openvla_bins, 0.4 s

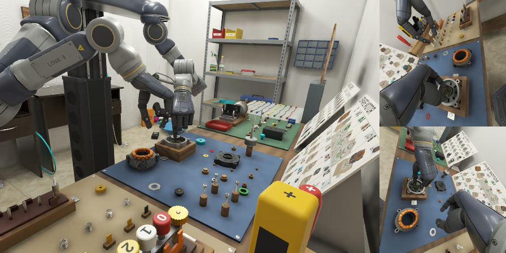R -89 -9 574, -7 95 32, 92 -6 38, 10, tips 15 29 124, 15 65 126, 6 43 74, -10 40 66, -22 39 59. L -49 23 740, -8 94 32, -4 -32 95, 5, tips 15 -30 125, 16 -58 125, 7 -43 70, -9 -41 62, -21 -40 56. Base. Camera 332, 6 -95 -32

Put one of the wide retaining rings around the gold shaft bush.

128 128 128 128 128 128 28 128 128 128 128 128 128 128 128 128 128 128 128 128 128 128 131 135 129 126 121 148 0 128 128 128 128 128 128 128 128 128 128 128 128 128 128 128 128 128 128
